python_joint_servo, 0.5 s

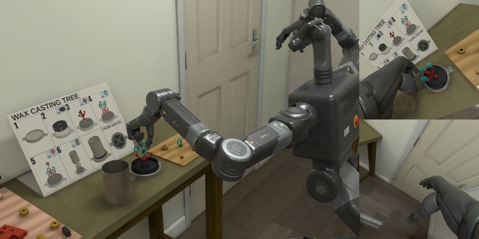R joints 156 79 -91 115 -78 105 -143, 345 -366 281, 0 0 -100, 100 0 0, 96, tips 15 -12 123, 21 106 124, 4 106 125, -13 107 122, -28 104 102. L joints 100 87 -70 96 86 -74 9, 477 504 118, 0 0 -100, -100 1 0, 8, tips 15 -31 124, 15 -64 125, 6 -44 74, -10 -40 65, -21 -39 59. Torso joints 192. Base. Camera -438 1416 787, 58 -70 -41, -78 -62 -4
right.servo_j([2.714, 1.386, -1.586, 2.008, -1.368, 1.838, -2.492])
right.gripper.move(0.096)
right.move_thumb(0.015, -0.012, 0.123)
right.move_index(0.021, 0.106, 0.124)
right.move_middle(0.004, 0.106, 0.125)
right.move_ring(-0.013, 0.107, 0.122)
right.move_little(-0.028, 0.104, 0.102)
left.servo_j([1.748, 1.514, -1.230, 1.682, 1.508, -1.294, 0.161])
left.gripper.move(0.008)
left.move_thumb(0.015, -0.031, 0.124)
left.move_index(0.015, -0.064, 0.125)
left.move_middle(0.006, -0.044, 0.074)
left.move_ring(-0.010, -0.040, 0.065)
left.move_little(-0.021, -0.039, 0.059)
torso.move(0.192)
base.move(0.000, 0.000, 0.000)

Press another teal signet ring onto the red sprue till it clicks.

left.servo_j([1.757, 1.536, -1.215, 1.706, 1.519, -1.318, 0.163])
left.gripper.move(0.009)
left.move_thumb(0.015, -0.030, 0.124)
left.move_index(0.015, -0.063, 0.125)
left.move_middle(0.006, -0.044, 0.073)
left.move_ring(-0.010, -0.040, 0.066)
